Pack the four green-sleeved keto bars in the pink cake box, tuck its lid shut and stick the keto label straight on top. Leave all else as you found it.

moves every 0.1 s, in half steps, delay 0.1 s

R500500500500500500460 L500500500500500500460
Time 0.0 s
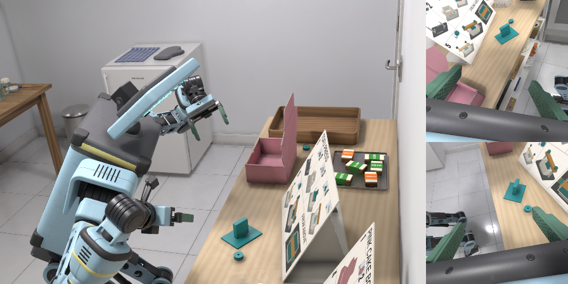C527 R447697532537559572592489462110e378723483 L476695663529556422409542497110e440720755

R511494486506504494460 L509496503499498501460
R529486464514510488460 L520490505497492503460
R543480447522516482462 L534486508497488506463
R549480437525518480500 L544482512497484506500
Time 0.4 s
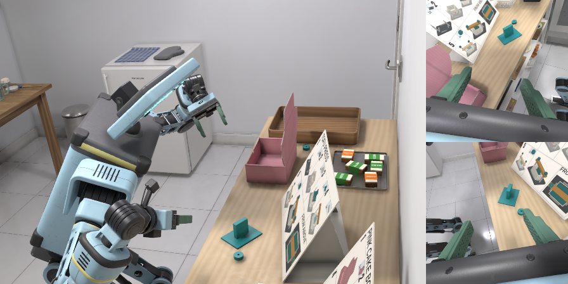C527 R451695527544552574589487456074e378725484 L479694664531555423409541493073e441720755

R558484428526520478500 L553476514496480507500
R566488422529522475500 L561472517495478509500
R579494420532524475500 L568470518495476511500
R591502421533522479500 L574468521493472513500
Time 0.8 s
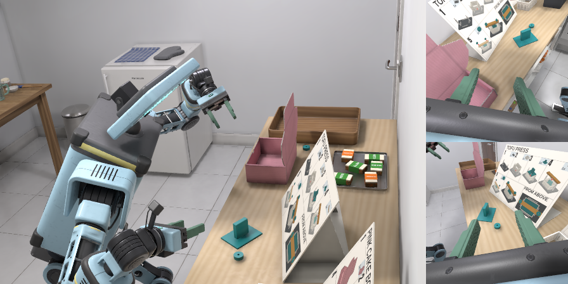C527 R465692511562526574578483440058e379731486 L491688667538555426409534478058e445716753

R606504438531518482500 L576466522492472512500
R619504462527516487500 L576466522493472510500
R619498491520510491500 L576468522493472510500
R612486518511504494500 L573468522495472511500
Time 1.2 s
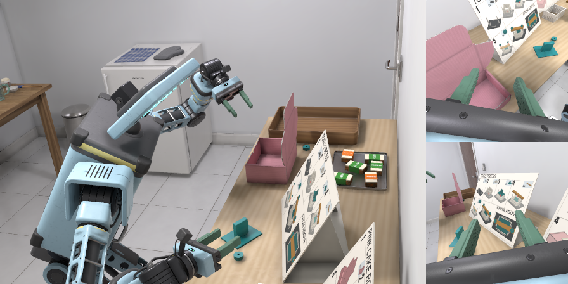C527 R488693500572503569569489428058e387733486 L508681672548555432413524458058e452711749

R600478537 L567470520493474510500
R579472545499500499500 L556474517495478509500
R563470549497498500500 L551476516496480507500
R552468552494496500500 L548478516497480506500
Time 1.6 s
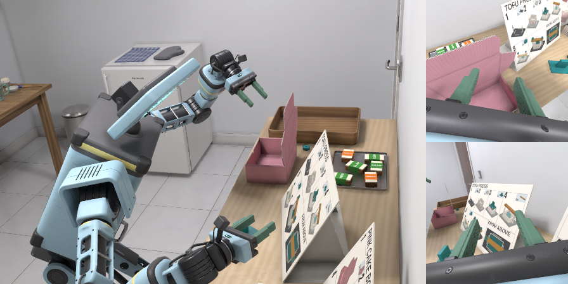C527 R510687509571500570570489429058e402720481 L523674676556557440421514440058e460704743

R545466557490496502500 L547478514494482506500
R540464560489498503500e560484507 L547478514494482506500
R534460568486498503500e575502519 L548478516496482507500
R530456587480496506500e591500529 L551478516496480507500
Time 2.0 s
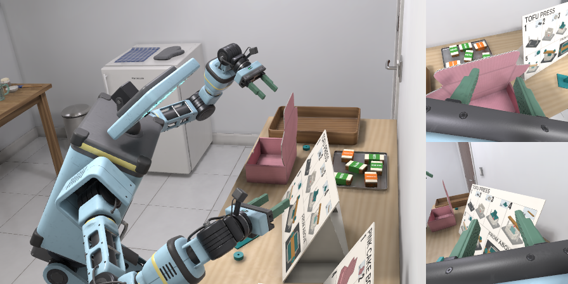C527 R519681521570506572572485432058e411715481 L532670679560558445428509431058e464701740

R522456598473498508500e586476526 L553476514496480507500
R507472597469502512500 L547480514496482507500
R489492584466508518500 L537482513497484506500
R473520560468512522500 L529486511497488503500
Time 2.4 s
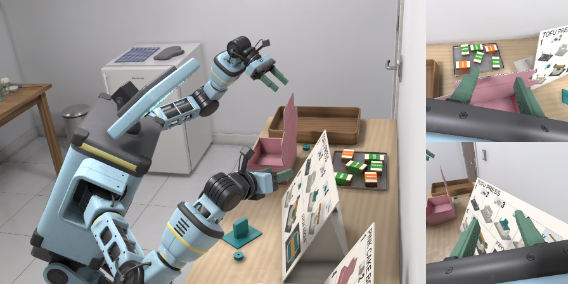C527 R522674543568530567573477436058e430709487 L544665682564560452439502421058e469693733

R458546535474516525500 L521488507497492503500
R448570508479522527500 L511494503
R440582490488524530500 L503498500500498500500
R437584482495522531500
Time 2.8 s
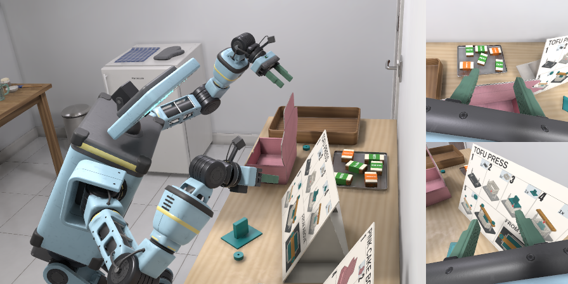C527 R511687546569553549567480428058e423704483 L547663683565561454442500418058e470691731

R437580482499522530500
R443572484503520525500
R447564486505516521500
R450556489508514518500
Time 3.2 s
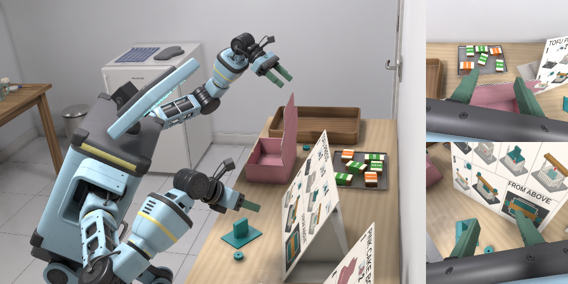C527 R498703542564565540557493418058e407700478 L547663683565561454442500418058e470691732

R459544494507510515500
R477522498503506508500
R494506500
hold
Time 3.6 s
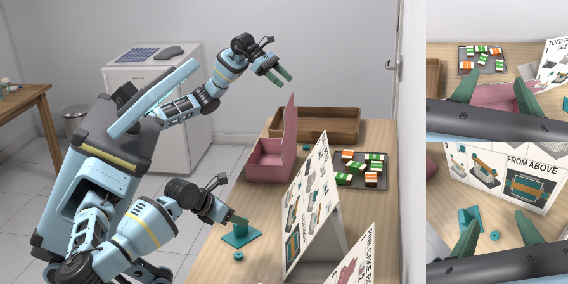C527 R493709542562568538553500415058e399696477 L547663683565561454442500418058e470691732

hold
L498518514500494500504
L494540530500486500500
L490560546501478501500
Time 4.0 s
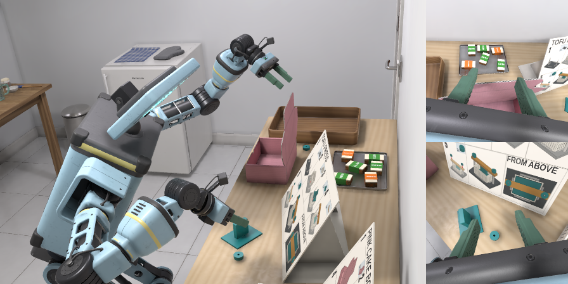C527 R493709542562568538553500415058e399696477 L546666685566561456445500416062e469692733

L487574557501472501500
L486588567500468503500
L486592570500466503500
L486584564501468501500
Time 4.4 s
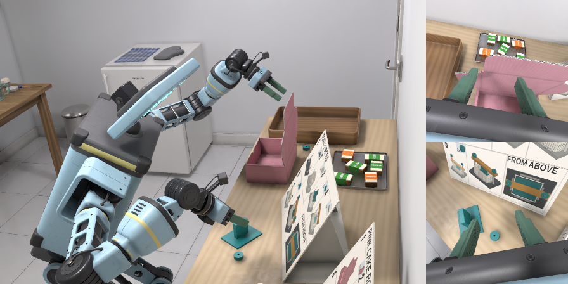C527 R493709542562568538553500415058e399696477 L543685700574562475468500405062e457705746

L487572554501474501500
L488556541500480503500
L492538528500486503500
L496520516500492500500
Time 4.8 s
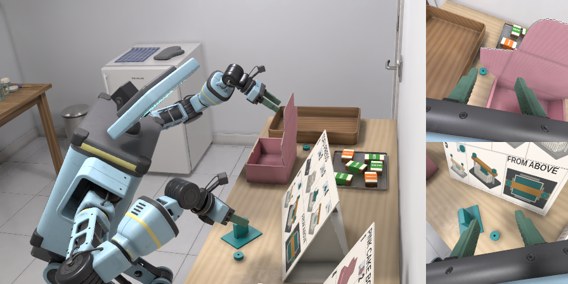C527 R493709542562569538553500415058e399696477 L541697709576563487483500401062e450709752

hold
hold
hold
R500496500 L500496500
R499484501e500490500 L500484500e504490496
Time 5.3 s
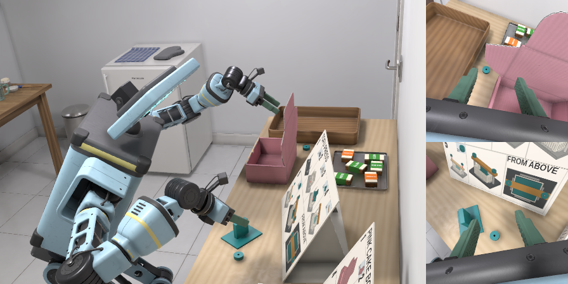C527 R493709542562569538553500415058e400696477 L541699711577563489486500401062e448710753

R499468501e500478500 L500468500e504478493
R500456500501500499500e504474501 L500454500e503466491
R500448500e509476503 L500444500e504458493
R499450499e511478503 L500448500501500499500e503458494
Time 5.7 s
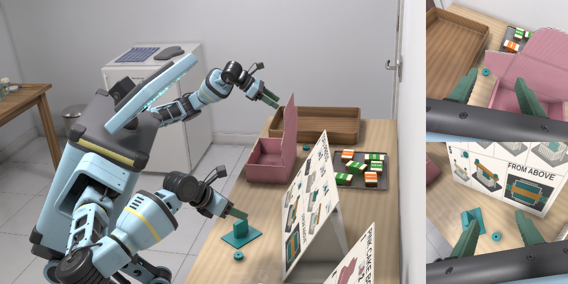C527 R493701542562568539553500415058e401691477 L541690711577563489485500401062e449703751

R500456500e506476503 L500458500e498462496
R500460500e504472504 L499458501e496460496
R500454500499500499500e503468503 L499452501e496454496
R500456500e503466503 L499454499e494454497
